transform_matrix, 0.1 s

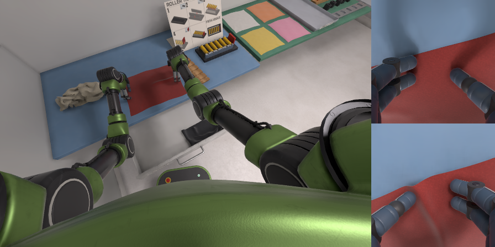R 765 -47 818, -2 0 -100, -100 1 2, 41, tips 0 -29 145, 12 28 146, -12 28 146. L 673 270 817, -2 0 -100, 99 -12 -2, 40, tips 0 29 145, 12 -27 147, -12 -28 147. Base. Head -9 66. Camera 93 -8 1544, 40 -6 -91, -15 -99 0
right matrix: -0.007 -1.000 -0.018 0.765 -1.000 0.007 0.000 -0.047 0.000 0.018 -1.000 0.818; gripper: 0.041; thumb: 0.000 -0.029 0.145; index: 0.012 0.028 0.146; middle: -0.012 0.028 0.146
left matrix: 0.122 0.992 -0.023 0.673 0.993 -0.122 0.001 0.270 -0.002 -0.022 -1.000 0.817; gripper: 0.040; thumb: 0.000 0.029 0.145; index: 0.012 -0.027 0.147; middle: -0.012 -0.028 0.147
base: 0.000 0.000 0.000
head: -0.149 1.149

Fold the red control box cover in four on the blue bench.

right matrix: -0.007 -1.000 -0.022 0.765 -1.000 0.007 0.000 -0.047 0.000 0.022 -1.000 0.815; gripper: 0.036; thumb: 0.000 -0.024 0.144; index: 0.012 0.025 0.146; middle: -0.012 0.025 0.146
left matrix: 0.122 0.992 -0.030 0.672 0.993 -0.122 0.000 0.270 -0.003 -0.029 -1.000 0.816; gripper: 0.035; thumb: 0.000 0.025 0.145; index: 0.012 -0.023 0.146; middle: -0.012 -0.025 0.146
